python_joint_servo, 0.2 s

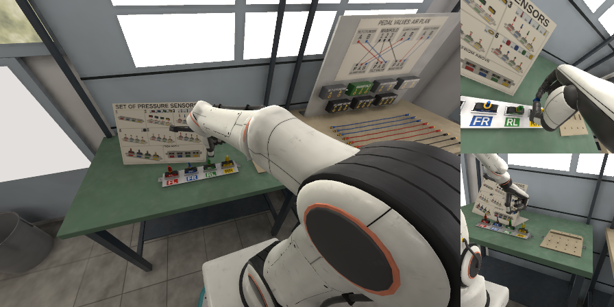R joints -12 -9 123 -46 47 46, 559 44 981, 1 -1 -100, 91 -41 1, 0, tips 24 51 154, 26 81 156, 9 64 89, -14 61 79, -31 60 72. Torso joints 422. Base. Camera 19 132 1492, 68 -21 -70, -30 -95 0
arm.servo_j([-0.215, -0.162, 2.140, -0.811, 0.813, 0.797])
arm.gripper.move(0.000)
arm.move_thumb(0.024, 0.051, 0.154)
arm.move_index(0.026, 0.081, 0.156)
arm.move_middle(0.009, 0.064, 0.089)
arm.move_ring(-0.014, 0.061, 0.079)
arm.move_little(-0.031, 0.060, 0.072)
torso.move(0.422)
base.move(0.000, 0.000, 0.000)

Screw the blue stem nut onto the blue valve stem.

arm.servo_j([-0.340, -0.113, 2.116, -0.876, 0.864, 0.929])
arm.move_thumb(0.025, 0.059, 0.151)
arm.move_index(0.027, 0.073, 0.153)
arm.move_ring(-0.014, 0.062, 0.079)
arm.move_little(-0.031, 0.059, 0.072)
